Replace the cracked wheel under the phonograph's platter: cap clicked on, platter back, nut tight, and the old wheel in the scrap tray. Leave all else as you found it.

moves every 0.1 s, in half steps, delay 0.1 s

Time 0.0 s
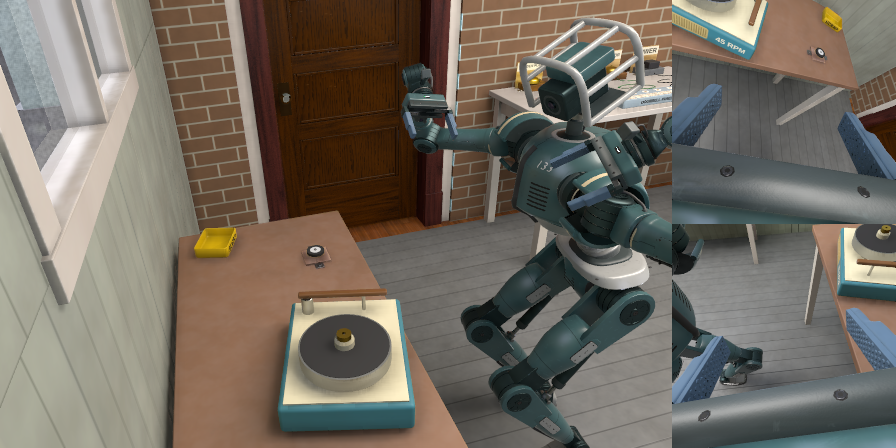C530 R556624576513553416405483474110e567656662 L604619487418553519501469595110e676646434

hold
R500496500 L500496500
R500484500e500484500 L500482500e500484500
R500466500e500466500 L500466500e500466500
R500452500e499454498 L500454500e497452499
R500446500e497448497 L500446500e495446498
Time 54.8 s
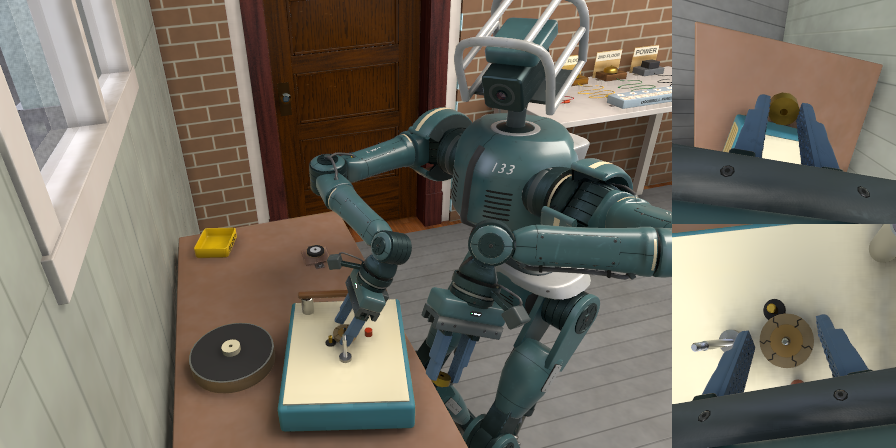C530 R490682457451587493485499599059e487625529 L529649393467589470410461484027e621599393

R500500500
R500500500498500501460
R500502500498500501460
R500502500500500500460
R502500499500500500460
R502500499500500500490
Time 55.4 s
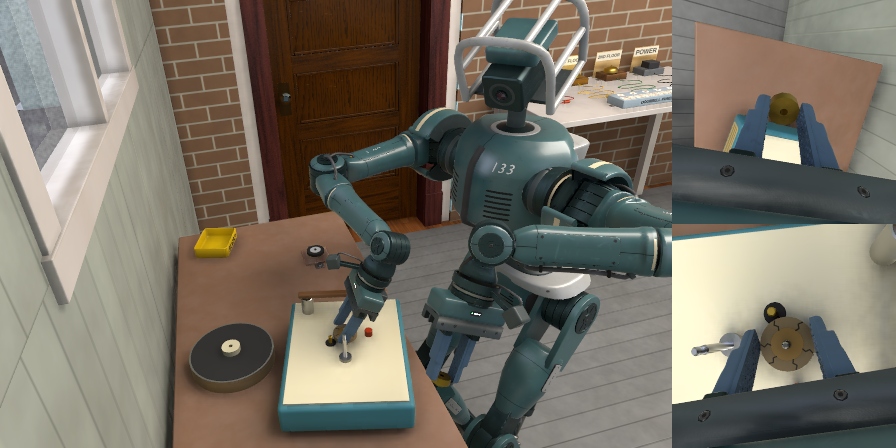C530 R490682457451587492485500599047e487625530 L529649393467589470410461484027e621599393

R500500500500500500490
R500500500500500500490
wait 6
R503498501
R503498503
R503498503
hold
hold
R503482503
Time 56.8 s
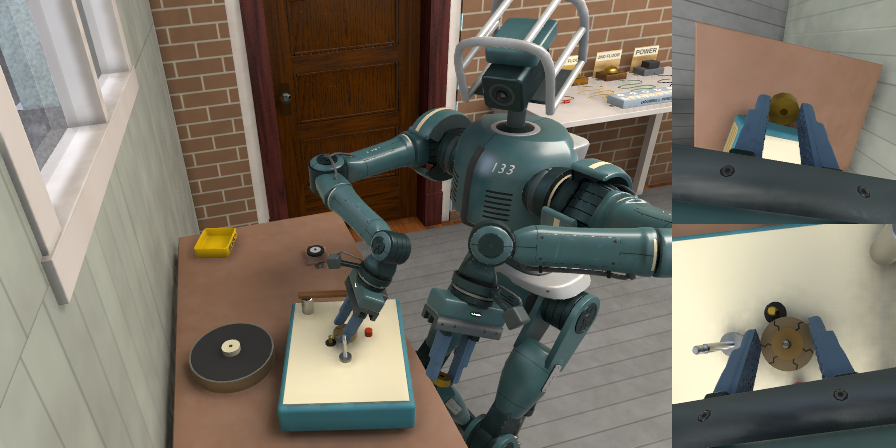C530 R490682457451587492485501599046e487625530 L529649393467589470409461484027e621599393

R505462502
R505436502501502497500
R502420506
R487422520500504500500
R471442540
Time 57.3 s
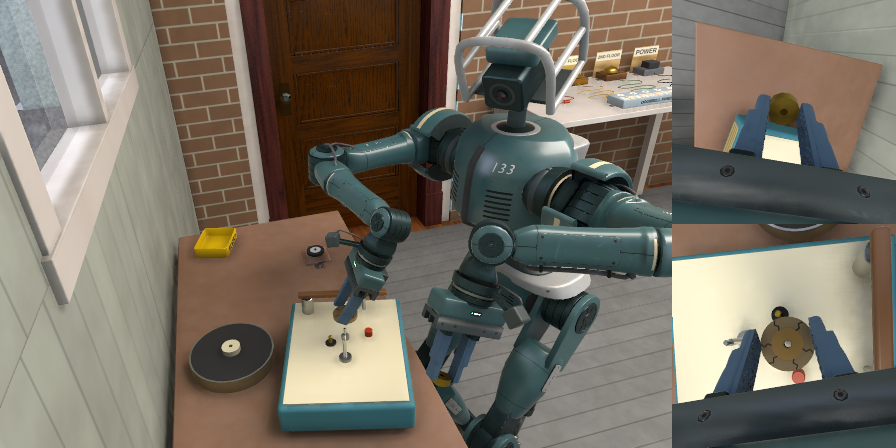C530 R490668457452587493486500599046e486619530 L530649393467589470410461484027e621599393

R452470564500504500500
R440494582500504500500
R432506589500504500500
R432508589502504499500
R432506589502504499500
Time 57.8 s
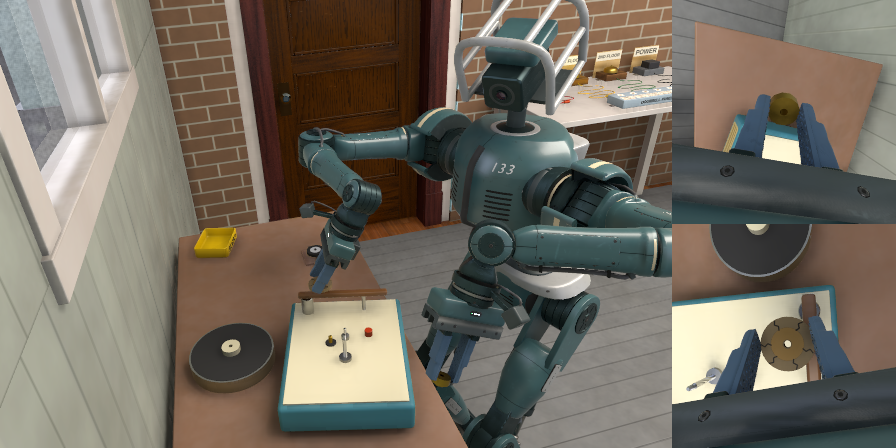C530 R476663477451587494489500599046e480616549 L529649393467589470410461484027e621599393

R434506589500504500500e494498599
R434506589500504500500
R432506589500504500500
R433506587500504500500
R433506587501506502500
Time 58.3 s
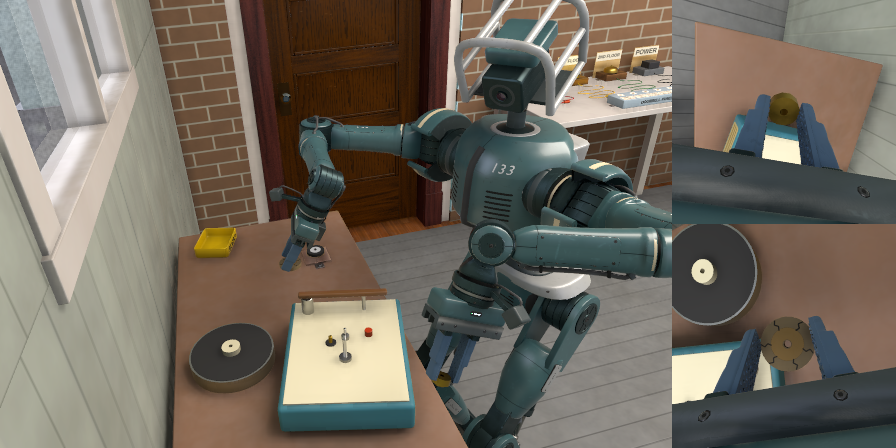C530 R458665500451587496493500600046e479617576 L529649393467589470410461484027e621599393

R434506589
R434506589500504500500
R432506589498504501500e528500571
R431506588500504500500
R433506587500504500500
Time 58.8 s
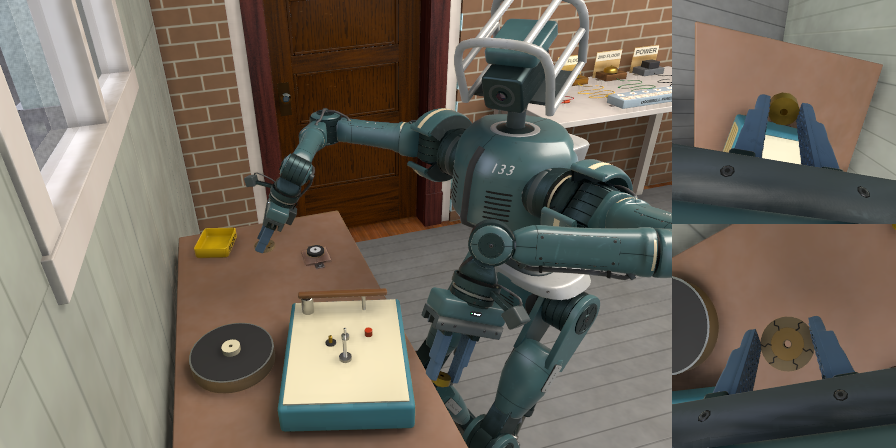C530 R440667524451587498497500600046e485619597 L529649393467589470409461484027e621599393

R434506589500504500500
R432506589499504503500
R431504588499504503500
R432506589501504502500
R432506589501504502500e514500520
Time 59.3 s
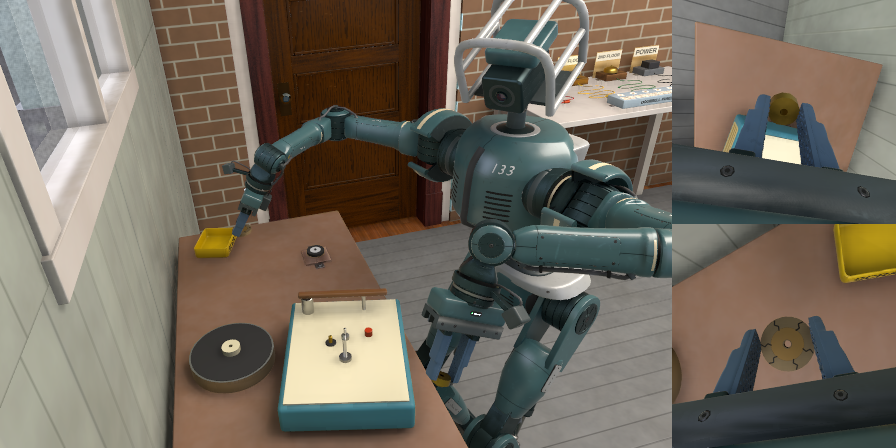C530 R422668548451587500500500600046e492621609 L529649393467589470410461484027e621599393

R434512589501506502500e510498513
R433518587501508502500
R435534586
R439546578500504500500
R446560569
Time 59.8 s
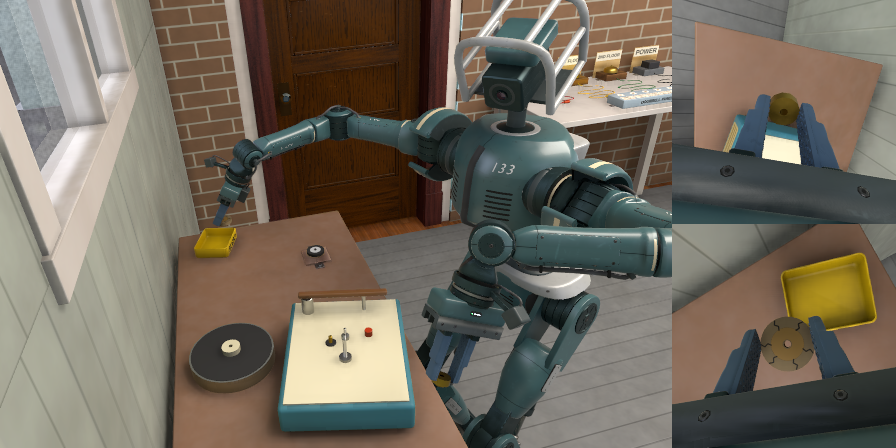C530 R405674571451587503505500600046e494622613 L529649393467589470410461484027e621599393

R456566556501502502500
R469556542
R480540525501502502500
R491520510
hold
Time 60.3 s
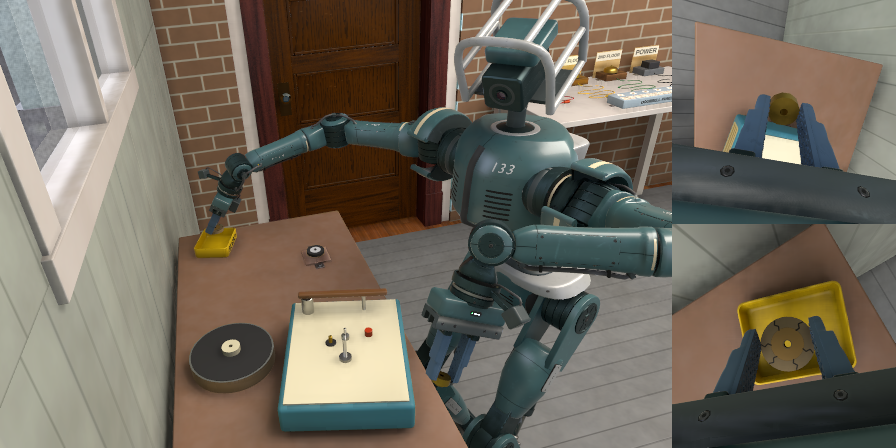C530 R396688583451587504506499600046e492627610 L529649393467589470410461484027e621599393

hold
hold
R497514503
R494530507
R496546506
R498552501
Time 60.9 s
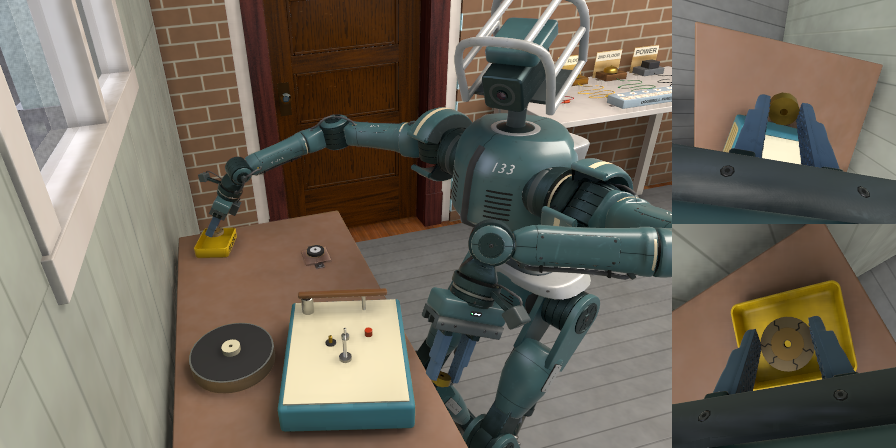C530 R396691584451587504507499600046e492628609 L529649393467589470410461484027e621599393

R500544500
R500528500
R500512500
hold
hold
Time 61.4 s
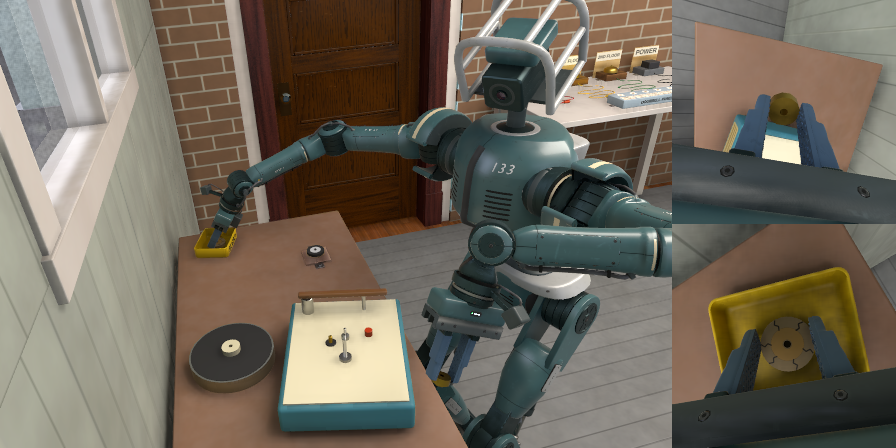C530 R395701584451587504506499600046e491631607 L529649393467589470410461484027e621599393

R500500500
R500500500498500501510
R500500500498500501508
hold
hold
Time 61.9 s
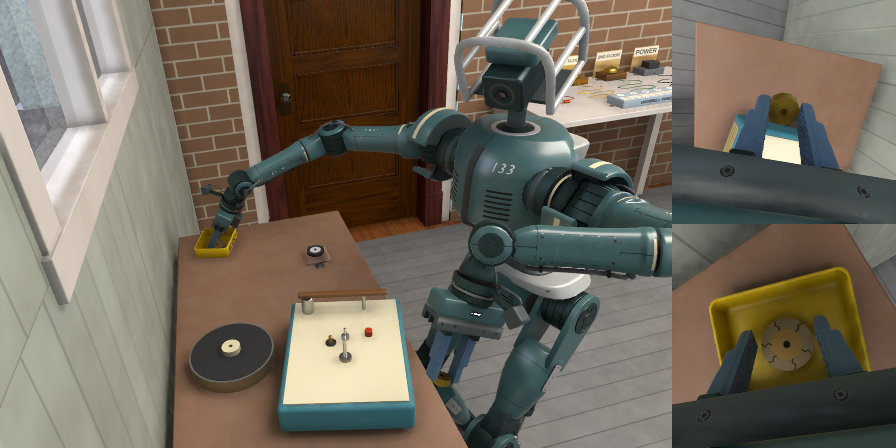C530 R395701584450587503506500600054e491631607 L529649393467589470410461484027e621599393

R500498500
R500490500
R500478500
R500458500
R504442499500500500510
R524428495501498497500
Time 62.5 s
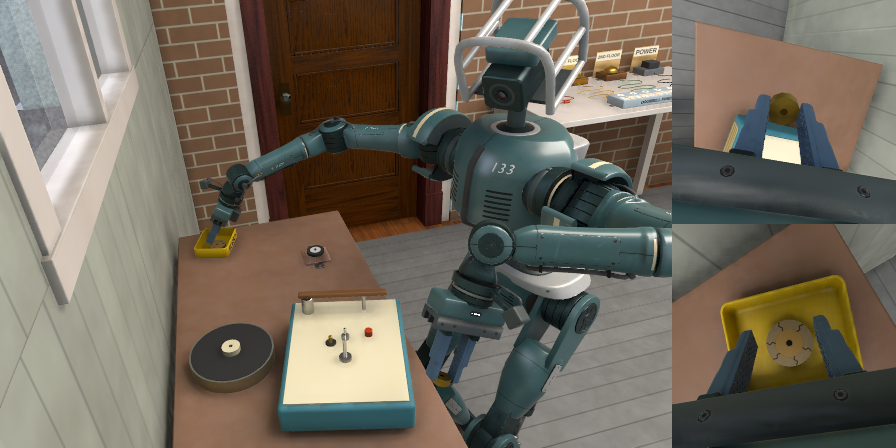C530 R395694584450587503506500600054e491630608 L529649393467589470409461484027e621599393

R541426490501496497500
R542452487500486496500
R538484487503474492500
R546502486505468491500
R557504482503466492500
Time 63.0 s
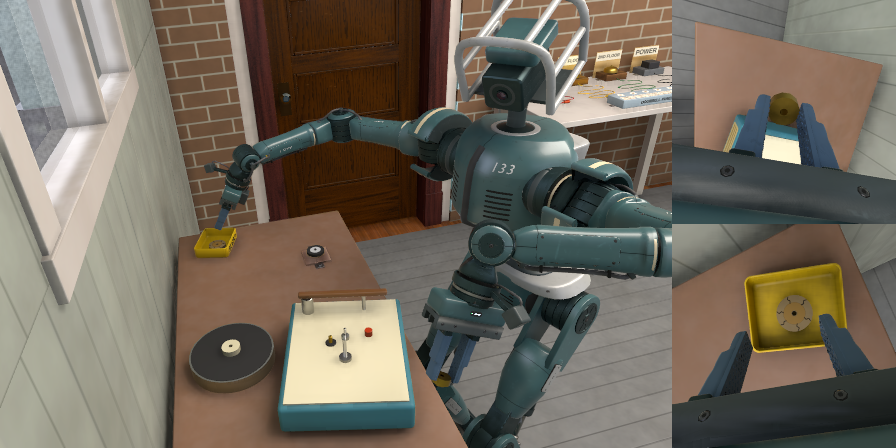C530 R405682581454589498493498600064e497625616 L529649393467589470409461484027e621599393

R567504480501466493500
R571504478501466493500
R571506478502468495500
R571506478500468496500
R572504480500466496500
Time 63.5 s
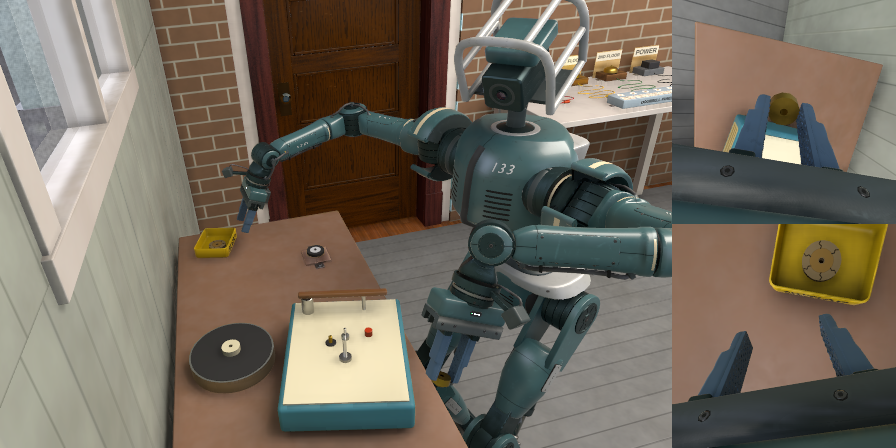C530 R423683575461591487463497593064e505624624 L529649393467589470409461484027e621599393

R571504478499466496500
R571504478499466496500
R571504478499466498500
R569504479497466499500
R567504480497466499500
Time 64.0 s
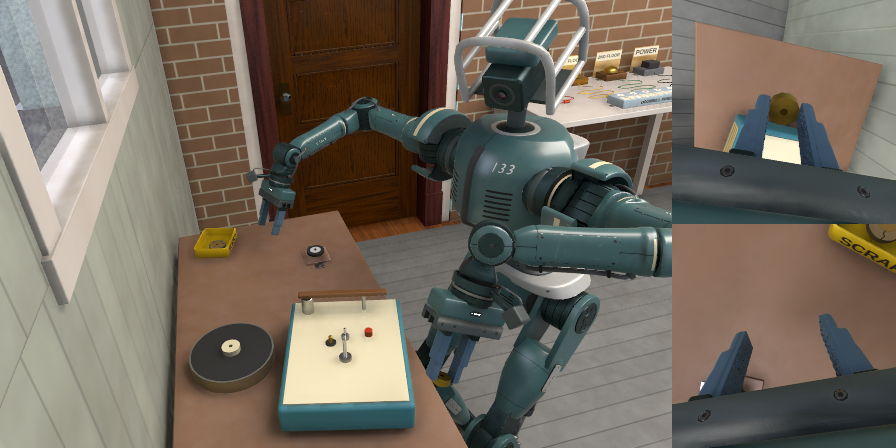C530 R442684570469592476436499577064e515623631 L529649393467589470409461484027e621599393

R556502484497468499500e526500518
R544502487496468501500e522502513
R543502485495466504500e522502513
R554504483495466504500e525498514
R574510479494470502500e535498516
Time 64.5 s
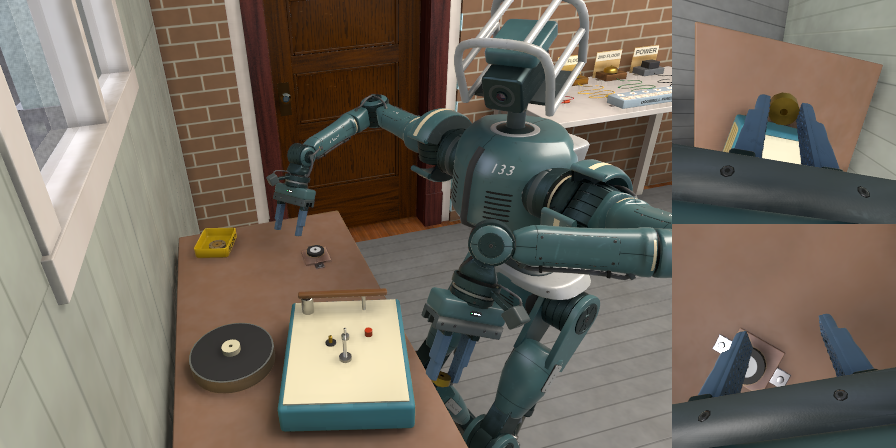C530 R456685565477591464416500554064e522622635 L529649393467589470409461484027e621599393

R588512473494472502500e542496518
R574512479497478503500e534500515
R546508486497486503500
R519504494498494501500
hold
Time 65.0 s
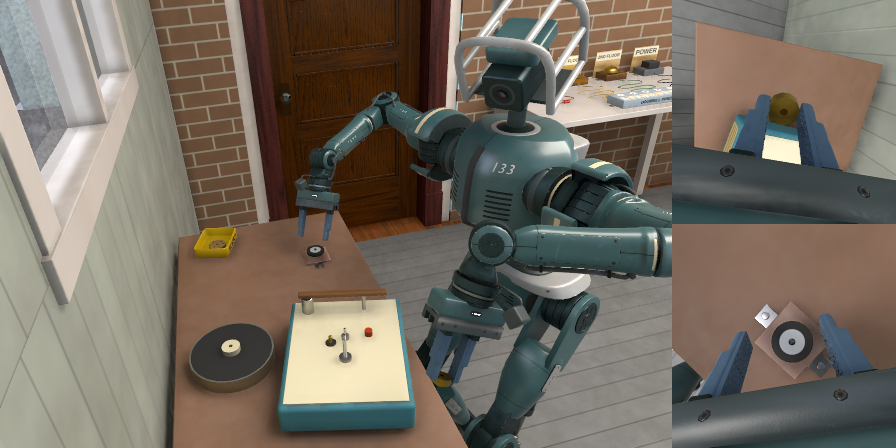C530 R472687561483589457407499536064e531622639 L529649393467589470410461484027e621599393

hold
R500500500
R500502500
R497512503
R497524508
R497536508
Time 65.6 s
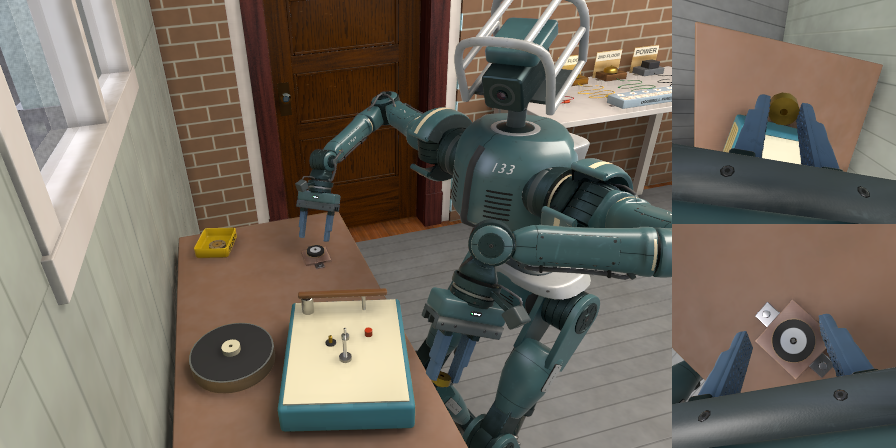C530 R472689561483589457407500536064e531622639 L529649393467589470410461484027e621599393

R497542508
R498538505
R498530501
R500516500
hold
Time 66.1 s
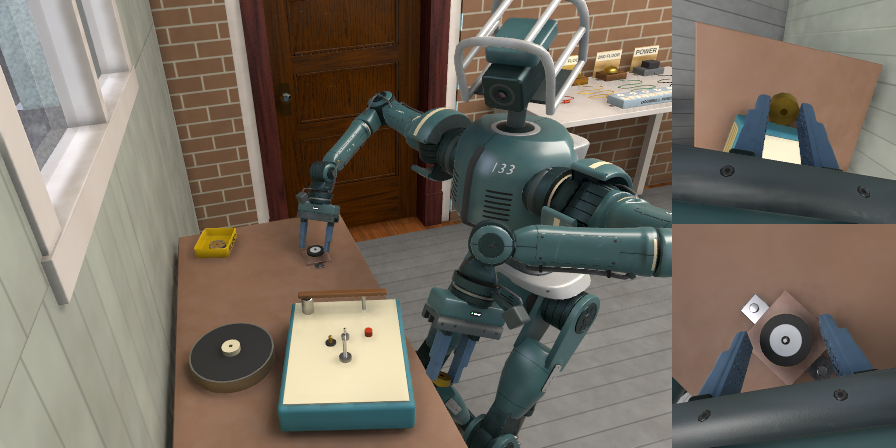C530 R472698562483589457407500536064e529621638 L529649393467589470410461484027e621599393

R500500500
R500500500500500500460
R500500500500500500460
R500500500500500500460
R500500500500500500460
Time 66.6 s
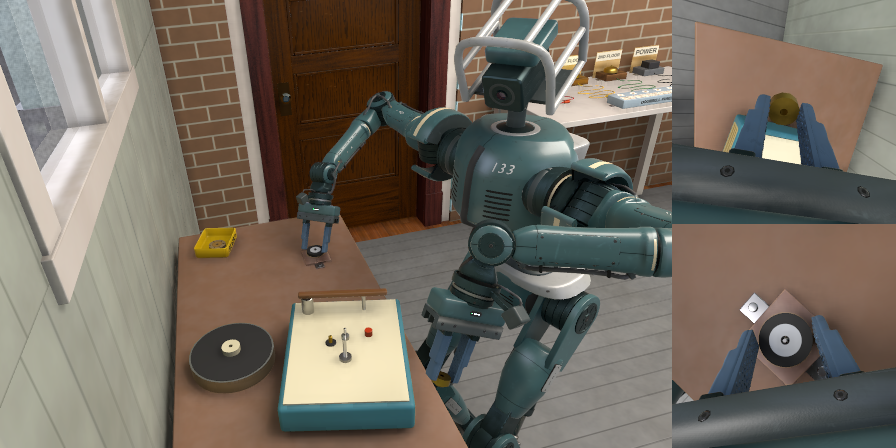C530 R472699562483589457407500536048e528621638 L529649393467589470410461484027e621599393

R499498498500500500490
R499498498500500500490
R499500498500500500490
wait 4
R497486499498502501500
R497470499500506500500
